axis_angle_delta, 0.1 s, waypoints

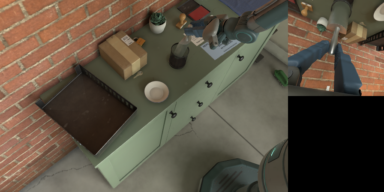R 693 -35 251, 78 15 -61, -19 98 0, 21. Camera 296 549 1022, 34 -30 -89, -66 -75 1

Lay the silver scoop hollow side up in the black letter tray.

position: -0.3 -0.1 -0.2; rotation: 0.21 -0.97 0.13 0.4; gripper: 0.0
